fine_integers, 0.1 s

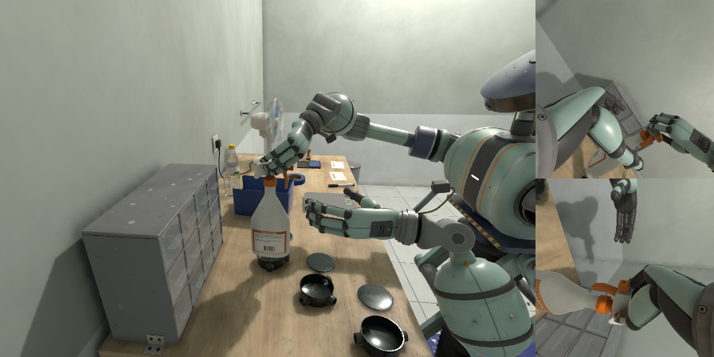R 667 96 364, 79 9 -60, -11 99 0, 18, tips 17 29 124, 24 62 126, 5 61 125, -12 55 122. L 530 201 335, 61 -79 2, -79 -61 3, 89, tips 15 5 124, 21 -99 125, 4 -99 125, -12 -100 122. Camera 599 742 603, 11 -92 -38, -99 -11 -1
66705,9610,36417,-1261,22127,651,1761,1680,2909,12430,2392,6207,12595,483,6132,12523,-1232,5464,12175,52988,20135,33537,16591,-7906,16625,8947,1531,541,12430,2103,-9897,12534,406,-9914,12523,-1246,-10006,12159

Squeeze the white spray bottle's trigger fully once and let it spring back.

65976,6364,37609,-3093,21989,1572,255,1897,6819,10531,2008,3561,11387,483,4827,11916,-1229,5529,12175,53605,15310,34391,16572,-7881,16335,8963,1523,564,12424,2101,-9902,12531,405,-9894,12524,-1250,-9940,12162
